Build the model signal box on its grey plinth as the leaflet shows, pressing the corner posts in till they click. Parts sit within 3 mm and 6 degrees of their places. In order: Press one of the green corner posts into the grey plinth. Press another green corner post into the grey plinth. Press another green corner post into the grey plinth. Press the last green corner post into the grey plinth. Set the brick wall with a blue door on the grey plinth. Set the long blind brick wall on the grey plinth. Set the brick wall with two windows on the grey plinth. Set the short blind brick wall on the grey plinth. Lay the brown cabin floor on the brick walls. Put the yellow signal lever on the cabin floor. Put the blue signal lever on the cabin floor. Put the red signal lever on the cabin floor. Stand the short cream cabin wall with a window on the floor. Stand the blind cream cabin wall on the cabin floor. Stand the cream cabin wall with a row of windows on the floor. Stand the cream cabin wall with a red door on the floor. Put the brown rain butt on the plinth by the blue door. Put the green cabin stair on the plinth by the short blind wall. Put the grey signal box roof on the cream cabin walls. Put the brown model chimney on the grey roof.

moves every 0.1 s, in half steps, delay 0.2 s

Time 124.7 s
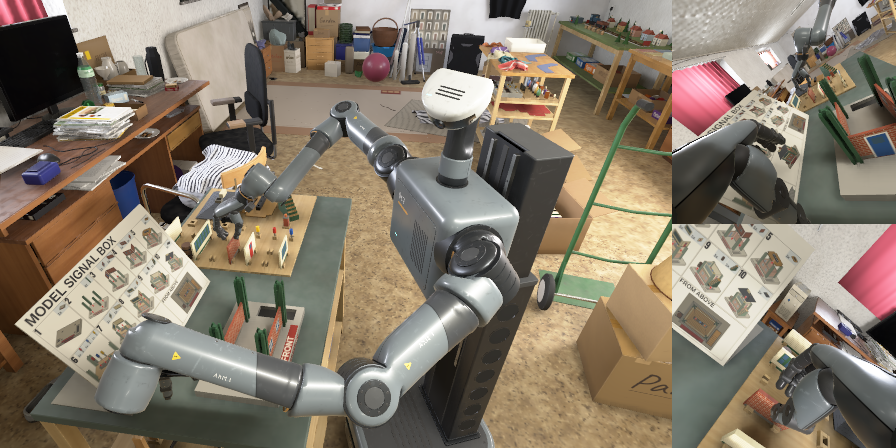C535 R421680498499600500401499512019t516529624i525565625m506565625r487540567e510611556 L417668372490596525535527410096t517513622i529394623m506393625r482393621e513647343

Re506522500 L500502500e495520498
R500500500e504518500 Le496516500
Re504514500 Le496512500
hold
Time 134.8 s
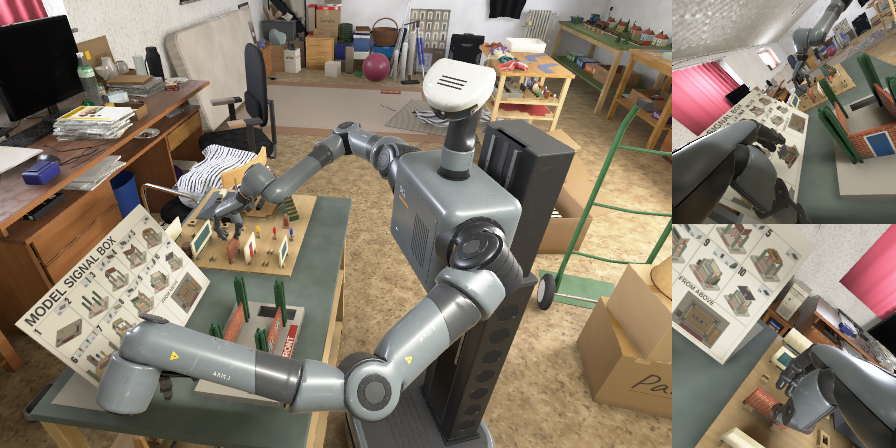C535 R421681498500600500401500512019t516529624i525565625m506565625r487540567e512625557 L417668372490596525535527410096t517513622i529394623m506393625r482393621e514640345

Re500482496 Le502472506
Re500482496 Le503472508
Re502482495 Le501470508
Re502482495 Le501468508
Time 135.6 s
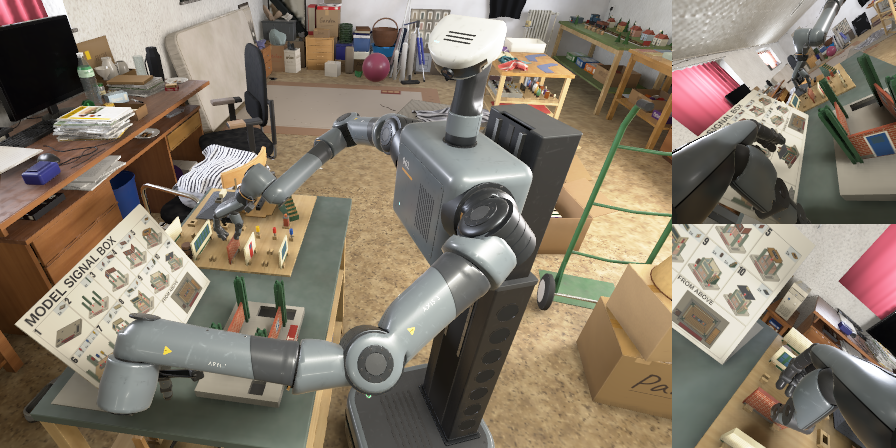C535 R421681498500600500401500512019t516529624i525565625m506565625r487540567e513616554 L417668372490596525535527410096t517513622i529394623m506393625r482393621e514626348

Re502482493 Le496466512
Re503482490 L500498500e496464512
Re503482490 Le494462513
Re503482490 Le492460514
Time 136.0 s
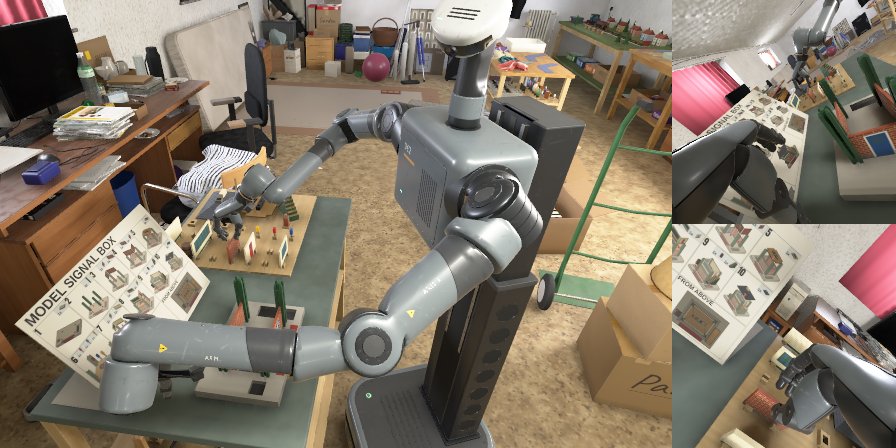C535 R421681498500600500401500512019t516529624i525565625m506565625r487540567e513612553 L417668371490596525535527410096t517513622i529394623m506393625r482393621e513618351

Re503482490 Le489458517
Re501482491 Le487458518
Re501484491 Le488464515
R500498500e502488493 L500498500e490468514
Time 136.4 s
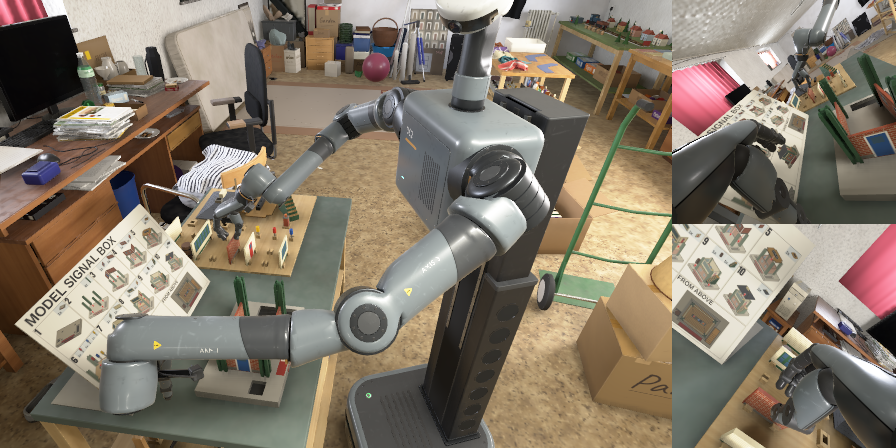C535 R421681498500600500401500512019t516529624i525565625m506565625r487540567e513608551 L417668372490596525535527410096t517513622i529394623m506393625r482393621e511609354

Re502490495 Le490472514
Re500490496 L500498500e490474512
Re500492496 Le490476512
R500496500 L498498501e490476512
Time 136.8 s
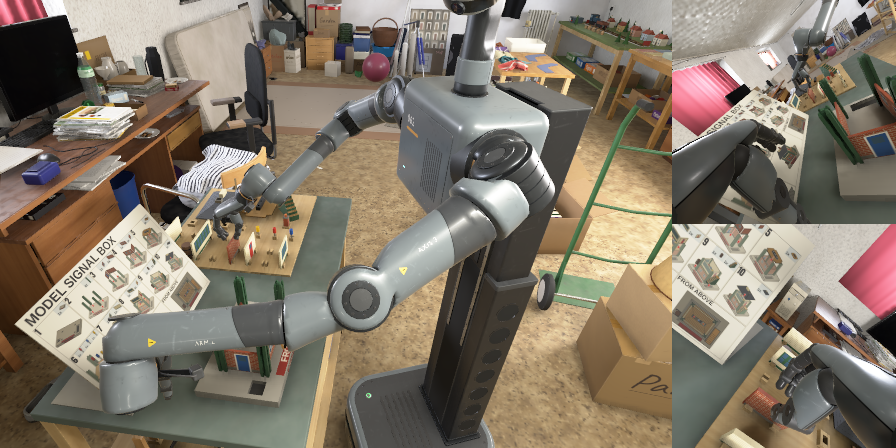C535 R421681498500600500401500512019t516529624i525565625m506565625r487540567e513606549 L417668371490596525535527410096t517513622i529394623m506393625r482393621e509603357

Le493482509
hold
L500498500
hold
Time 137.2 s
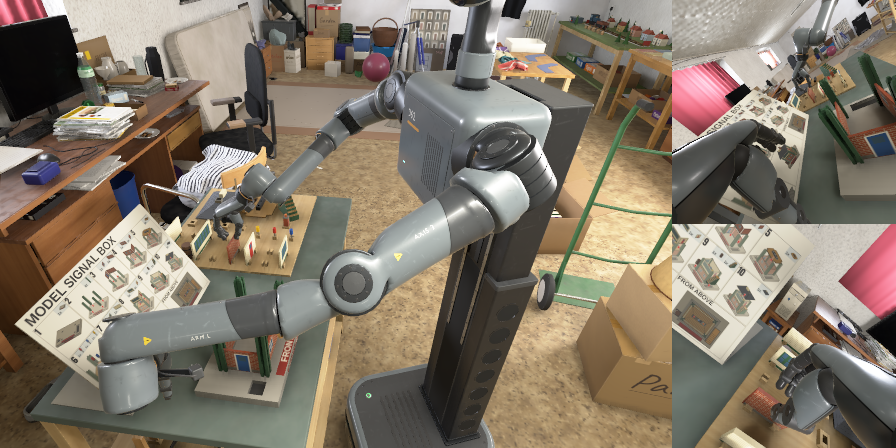C535 R421681498500600500401500512019t516529624i525565625m506565625r487540567e513605549 L417668372490596525535527410096t517513622i529394623m506393625r482393621e507599359

hold
R498512501
R497526499
R499530498
R500526500
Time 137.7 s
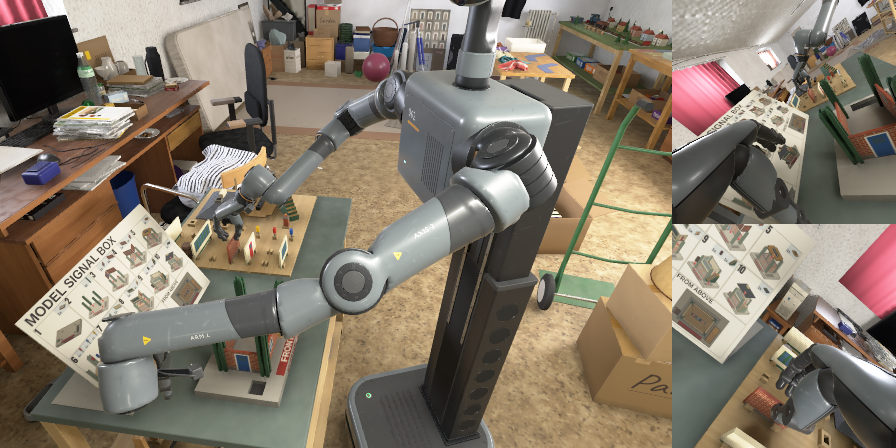C535 R421684498500600500401500512019t516529624i525565625m506565625r487540567e513607548 L417668372490596525535527410096t517513622i529394623m506393625r482393621e507599359

R500516500
hold
hold
Rt501504500i500497500m500496500
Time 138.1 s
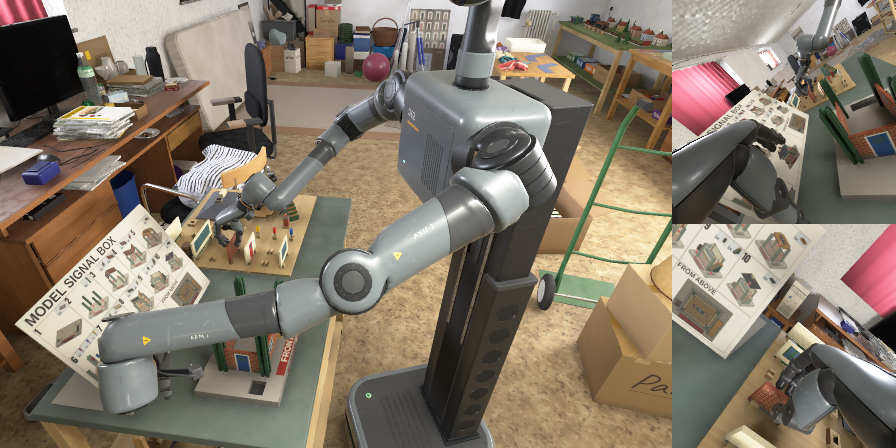C535 R421687498500600500401500512019t516529624i525565625m506565625r487540567e513609546 L417668372490596525535527410096t517513622i529394623m506393625r482393621e507599359

Rt501506500i499494500m500494500
Rm500494500
Rt500505500i499494500m500494499
Rt500504500i499494500m500494500
Rt500505500i499494500m500494500
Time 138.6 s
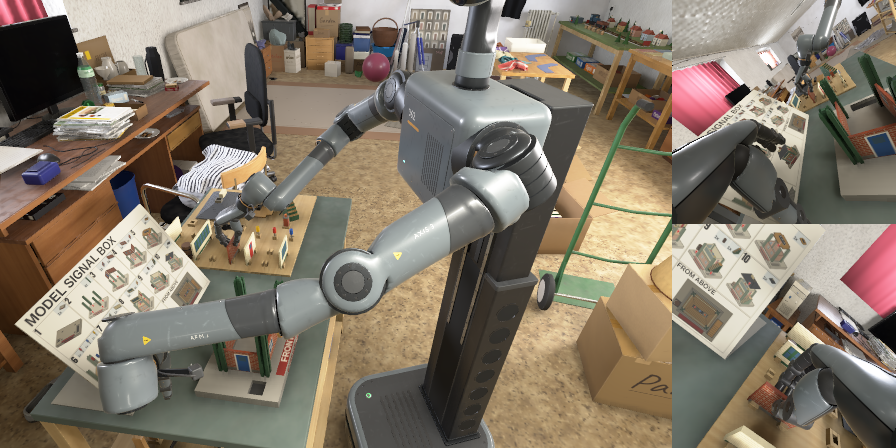C535 R421687498500600500401500512007t517535624i525559625m506558625r487540567e513609546 L417668372490596525535527410096t517513622i529394623m506393625r482393621e507599359

R500498500t500501499i500497499m500499499
R500492500t500505498m500499498r500500499
R500484500t501509496i500497498m500497497r500500497
R500480500t501509497
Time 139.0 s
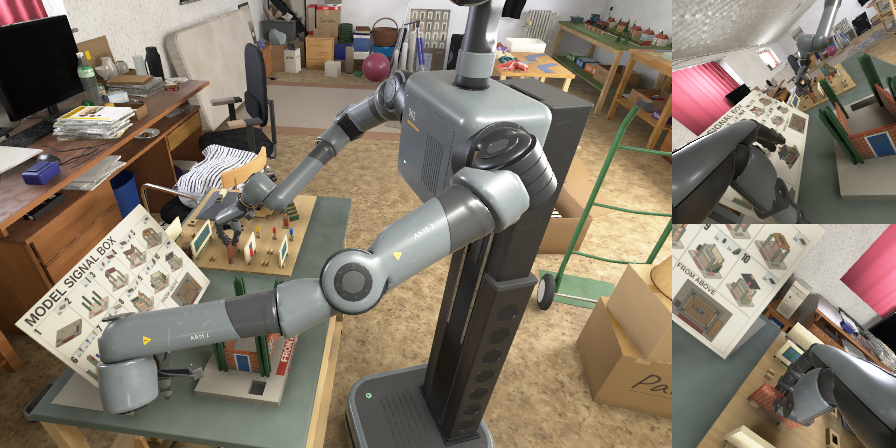C535 R420686498500600500401500512003t517536624i524555625m506555625r487540566e513608546 L417668372490596525535527410096t517513622i529394623m506393625r482393621e507599359

R502482499t501507498r500500497
Rr500500497
R500496500r500500497
Rm500497499r500500497
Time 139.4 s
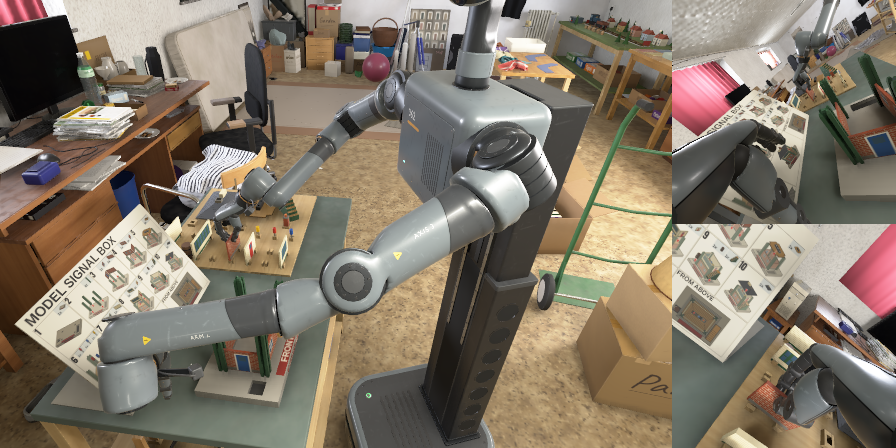C535 R421683498500600500401500512001t517537623i524555625m506555624r487540562e513607548 L417668372490596525535527410096t517513622i529394623m506393625r482393621e507599359

hold
R500496500500498500500r500501497
R501476497500496500500
R504454494501490502500
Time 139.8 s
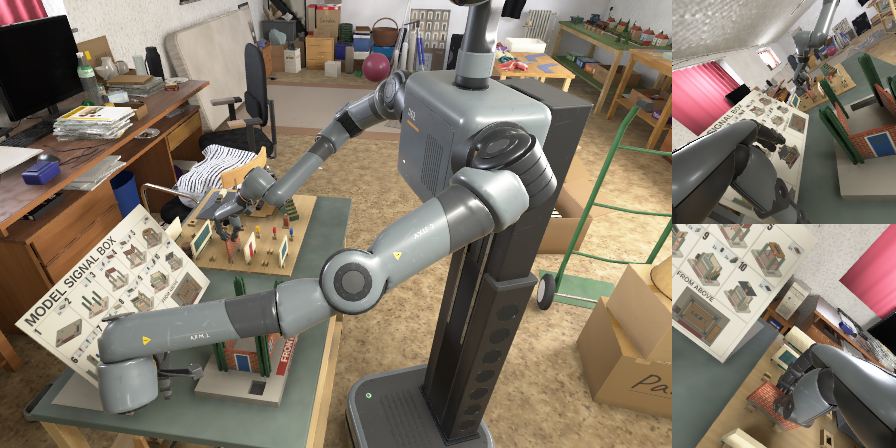C535 R421683498500600500401500512001t517538623i524555625m506555624r487541559e513607548 L417668372490596525535527410096t517513622i529394623m506393625r482393621e507599359

R510440481501480502500r500501499
R518434468500470500500e496446525
R523440457500464500500
R525448452500464500500
